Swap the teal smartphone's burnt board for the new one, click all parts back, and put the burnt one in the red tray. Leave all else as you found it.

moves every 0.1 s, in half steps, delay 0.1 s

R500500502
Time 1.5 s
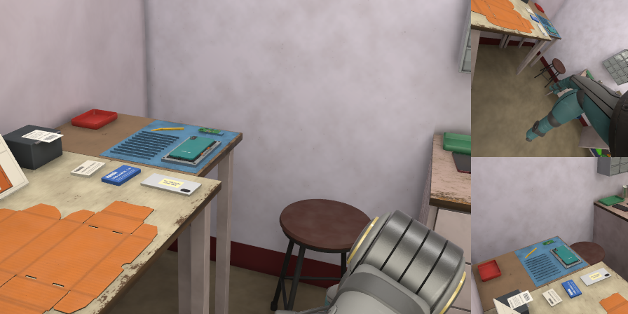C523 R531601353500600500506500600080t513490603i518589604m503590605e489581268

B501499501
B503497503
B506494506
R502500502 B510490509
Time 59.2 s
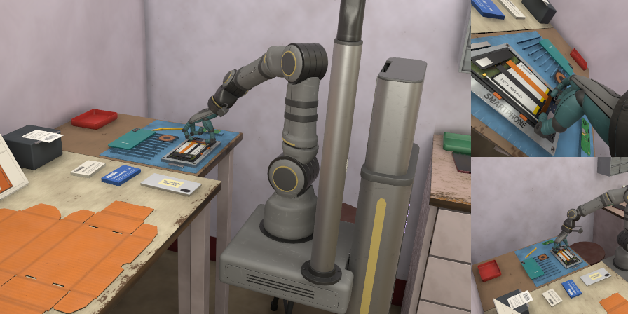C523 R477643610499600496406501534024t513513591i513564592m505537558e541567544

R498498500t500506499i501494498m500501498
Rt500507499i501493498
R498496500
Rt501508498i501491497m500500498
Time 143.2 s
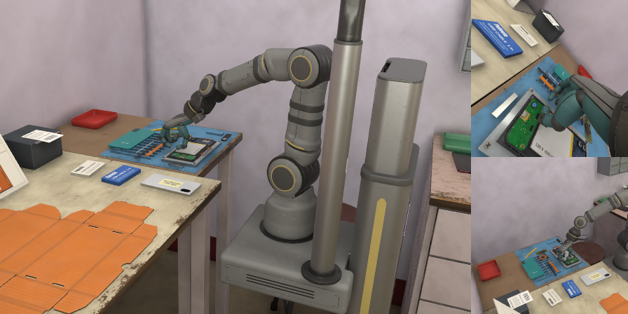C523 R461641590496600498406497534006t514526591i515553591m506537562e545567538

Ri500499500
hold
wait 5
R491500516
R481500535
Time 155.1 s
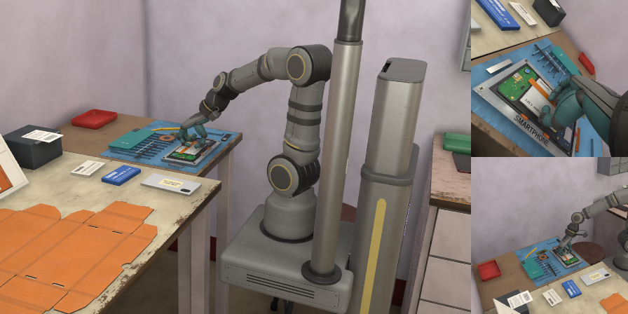C523 R474644599505600497406506534005t514527591i515552590m505536562e543566539

R498482500i500500501
Ri500499500
Ri500499499
R500498502
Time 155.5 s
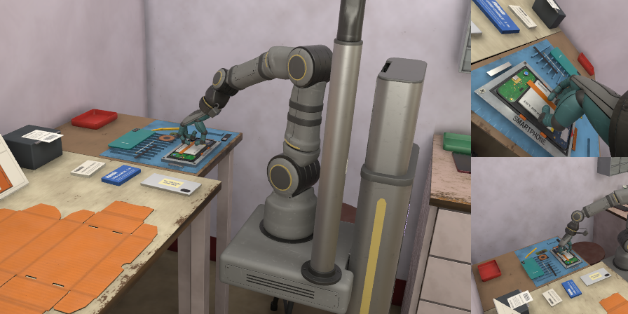C523 R474641599506600496406507534005t514527591i515553593m505536562e544567538

R500500502
hold
R497500503
R484500503500502500500
R467500507500504502500
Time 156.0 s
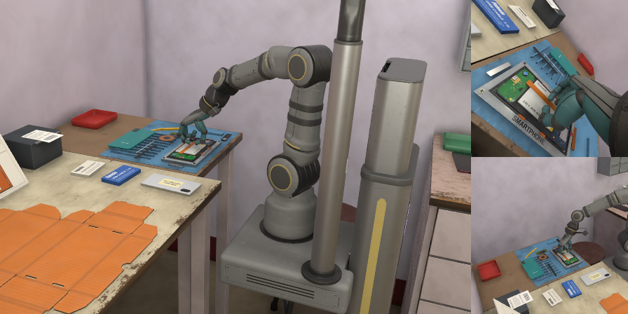C523 R474641599506600496406507534005t514527591i515552592m505536562e544567538

R436500514503506505500
R407500523504508509500
R381500528505510511500
R374500530505510511500
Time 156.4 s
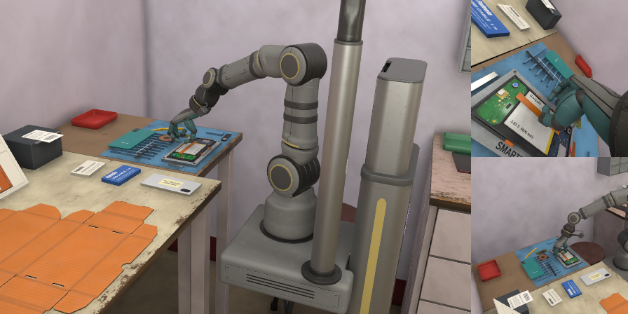C523 R464641601503600497407504537005t514527591i515552592m505536562e540566541

R389508525505510511500
R414514519
R447514512
R473508506503502503500
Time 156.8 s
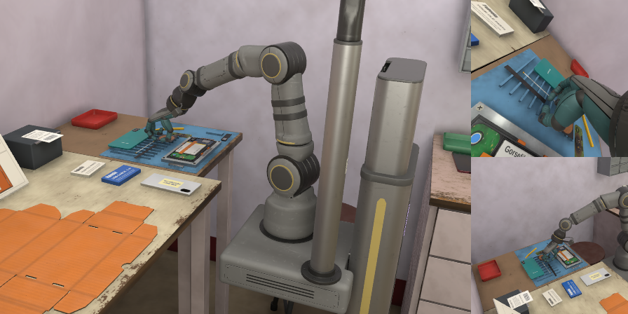C523 R447642605498600499409499541005t514527591i515552592m505536562e529568549

hold
hold
hold
hold
hold
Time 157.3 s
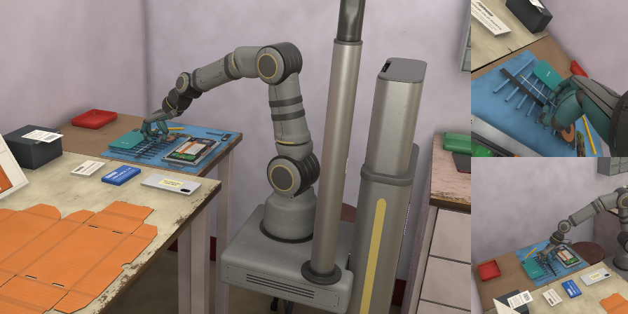C523 R445643605497600500409497542005t514527591i515552592m505536562e527568550

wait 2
R500510502
R500518502
R500522502
R500518502
hold
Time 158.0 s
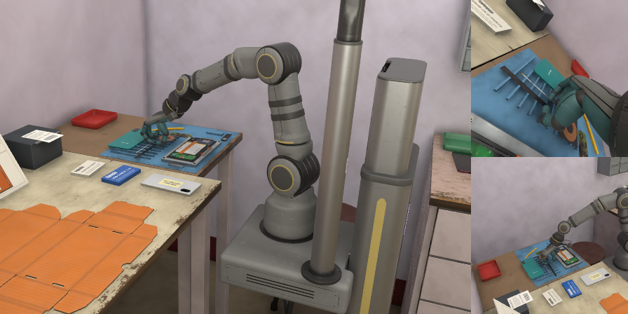C523 R445645605497600500409497542005t514527591i515552592m505536562e527569550

hold
hold
hold
Rt500504500i500495500
hold
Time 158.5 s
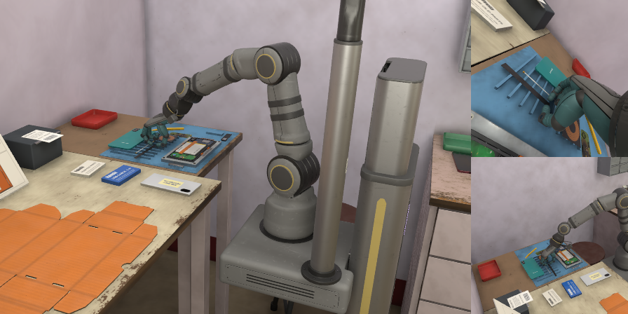C523 R445646606497600500409497542004t514527590i515552592m505536562e526569551

Ri501495500
Rt500503500i501495500
Rt500499500i500499500
Rt500501498i500498498m500500498
Rm500500497
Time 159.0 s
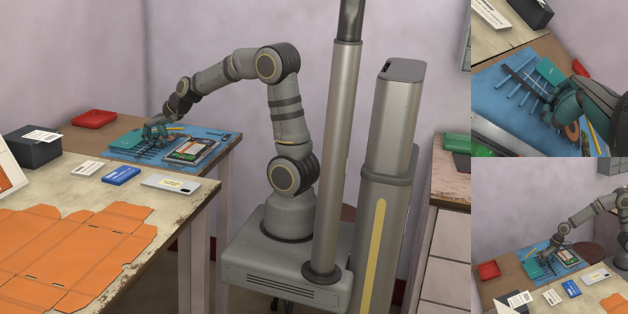C523 R445646606497600500409497542000t514530591i516548593m505536562e526569551

Rt501503499i501497499
Rm500500497
hold
Rm500500498
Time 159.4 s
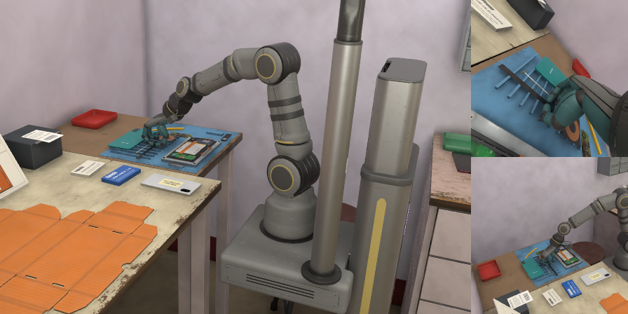C523 R445646606497600500409497542000t515530590i516547592m505536560e526569551

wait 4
R498498500
hold
R498492500496500501500
R500488500493500504500
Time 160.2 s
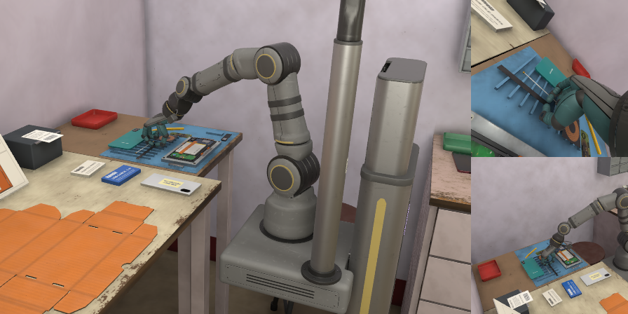C523 R445646605497600500409497542000t515530591i516547592m505536557e526569551

R500480502491500504500
R500474502489500507500
R500470502489500507500
R500470502489500505500
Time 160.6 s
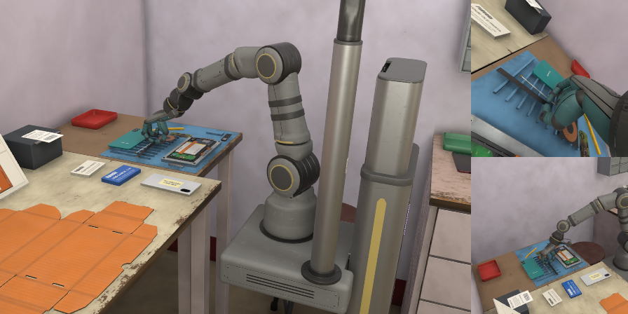C523 R445643605495600495409497542000t515530591i516547592m505536557e527569551

R500476502491500504500
hold
hold
hold
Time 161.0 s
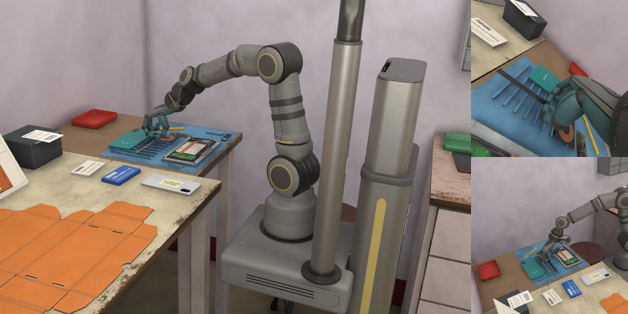C523 R445639605493599491409497542000t515530591i516547592m505536557e528568551

hold
R525496503
R555492506
R586490510
R603492512500500498500
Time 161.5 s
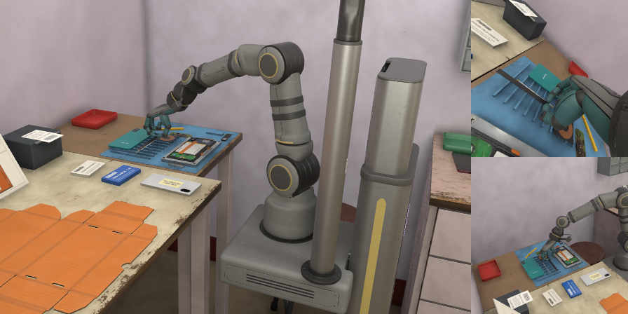C523 R447639605493599491409497542000t515530591i516547592m505536557e529568550

R611496512
R615498511
R613500512
R605504511
